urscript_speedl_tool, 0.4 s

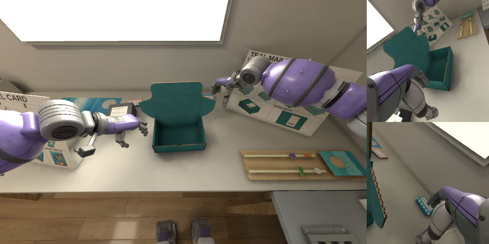R 174 413 453, -1 100 -1, -38 1 92, 78, tips 15 0 124, 21 93 125, 4 93 125, -13 93 122. L -180 409 223, 0 100 0, -72 0 -69, 60, tips 15 -9 124, 21 -84 125, 4 -84 125, -12 -85 122. Base. Camera 1328, 0 80 59, 100 0 0

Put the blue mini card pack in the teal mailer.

speedl(in_tool([-0.013, 0.169, 0.052, 0.00, -0.01, 0.70]), a=5) # right
rq_move(49) # right
set_thumb([0.000, 0.000, 0.000]) # right
set_index([0.000, 0.000, 0.000]) # right
set_middle([0.000, 0.000, 0.000]) # right
set_ring([0.000, 0.000, 0.000]) # right
speedl(in_tool([0.000, 0.000, 0.000, 0.00, 0.00, 0.00]), a=5) # left
rq_move(95) # left
set_thumb([0.000, 0.000, 0.000]) # left
set_index([0.000, 0.000, 0.000]) # left
set_middle([0.000, 0.000, 0.000]) # left
set_ring([0.000, 0.000, 0.000]) # left
set_base([0.000, 0.000, 0.000])
